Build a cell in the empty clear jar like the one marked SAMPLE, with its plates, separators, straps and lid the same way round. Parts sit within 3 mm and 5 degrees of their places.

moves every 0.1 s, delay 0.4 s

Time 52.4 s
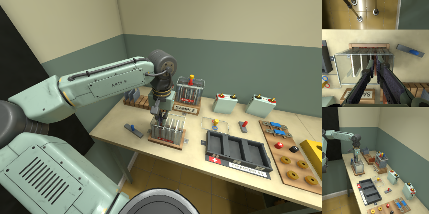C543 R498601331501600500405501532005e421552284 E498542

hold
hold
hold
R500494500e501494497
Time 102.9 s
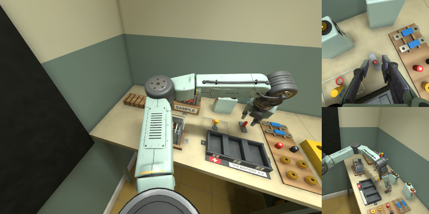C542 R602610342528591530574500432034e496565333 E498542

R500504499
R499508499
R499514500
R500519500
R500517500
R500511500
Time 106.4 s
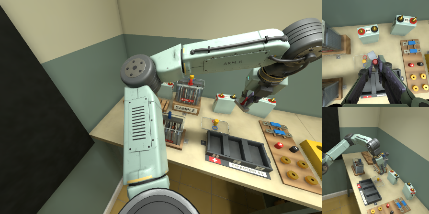C543 R577578338515591538593500464013e483546325 E498542

R448500491500477501500e468494482
R449500490499477500500e467495481
R447500490499477500500e466497479
R447500490500477501500e467499477
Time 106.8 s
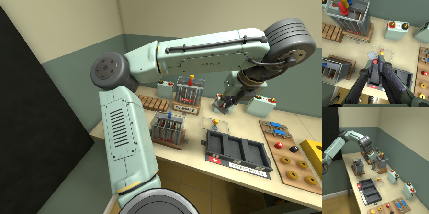C543 R554578334502591541600499497013e468543320 E498542

R449500491500477501500e468500476
R450503491500478501500e468502475
R451507490499479500500e469505474
R461516492499482500500e474508479
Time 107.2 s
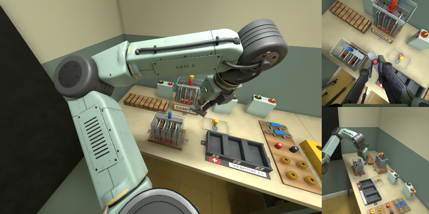C543 R531578330488591539595499531013e453541311 E498542

R473523495500488500500e481510486
R486522498500494501500
R495515499
R499508499500499500500
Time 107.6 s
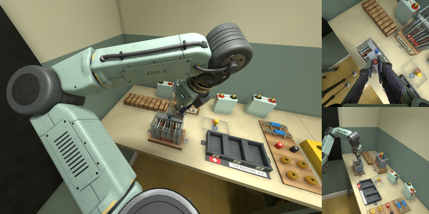C542 R510580326476591533580499559013e438542300 E498542

R500502500
hold
hold
hold
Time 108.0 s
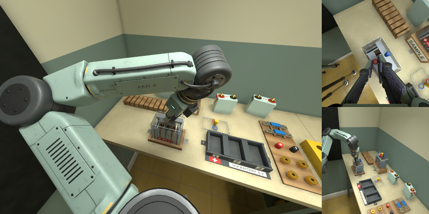C543 R505588325473591531575500566013e433546297 E498542

R500503500
R500506500500501500500
R500509500
R500510500
R500510500
R500507500
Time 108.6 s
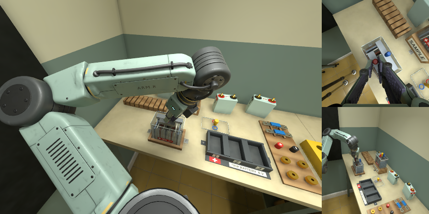C542 R505589325473591531575500566013e432547297 E498542

R500503499
hold
hold
hold
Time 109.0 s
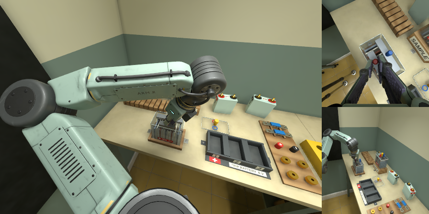C543 R505594325474591531575500566013e432549298 E498542

R500500500499500500513
hold
hold
hold
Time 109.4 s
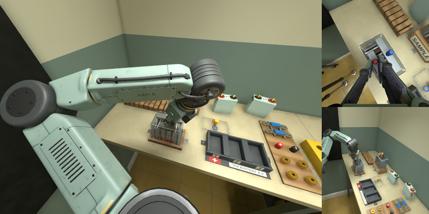C543 R505594325474591531576500566013e432549298 E498542

hold
hold
hold
hold
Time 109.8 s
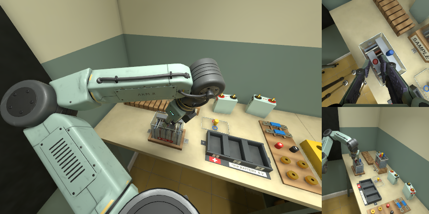C543 R505594325474592530576500566026e432549298 E498542

R500495500
R500488500
R502479501500498500500e504488497
R505475502500495500513e509483499
R513480505499488499500e518478505
R521488508498480498500e528474510
R530497512498471497500e538474516
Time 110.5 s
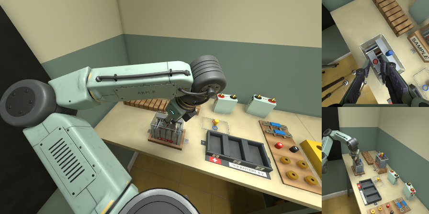C543 R505592325474592530576500565026e432549298 E498542

R537504514498464496500e543490528
R541507516499460495500e544498531
R543509517500459494500e541508532
R543509516501459494500e537508526
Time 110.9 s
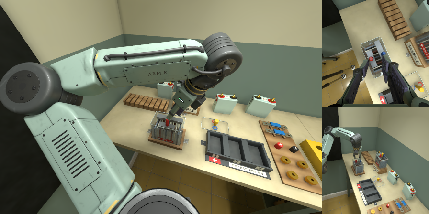C542 R510583327470593523562500578039e440539300 E498542

R544510516501458494500e535512524
R543510517502459494500e530514521
R545510517503458494500
R544510517504458495500e527513515
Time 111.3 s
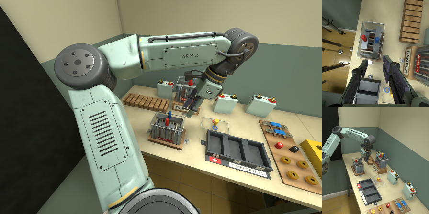C543 R527586334469595503509500600039e459537312 E498542

R543512517505459495500e525515514
R539518516505463496500e520510509
R534525514504467497500e517515510
R523530510503477497500e508523512
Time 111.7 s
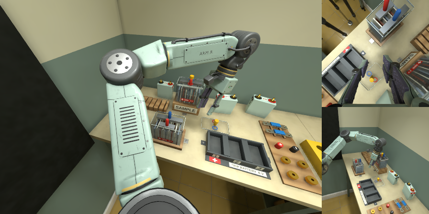C543 R547590341480597488447500585039e474542321 E498542

R514533506503486498500
R506527502502494499500
R501516500
R499508501
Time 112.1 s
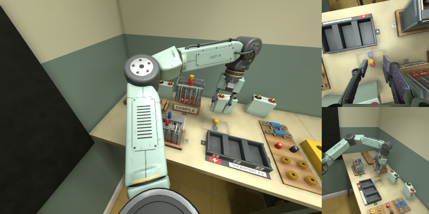C542 R564597348492599485410499543039e485548326 E498542

hold
R500500500
hold
hold
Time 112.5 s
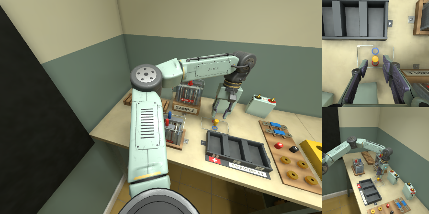C542 R568609349495599487405499531039e486555329 E498542

hold
R501504500
R501508500
R501514500
R501518500
R500516500
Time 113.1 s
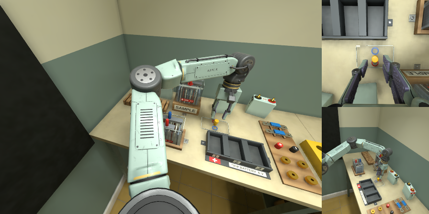C542 R568610349495599487405500532039e485555329 E498542

R500511500
R500505500
hold
R500500500500500500460
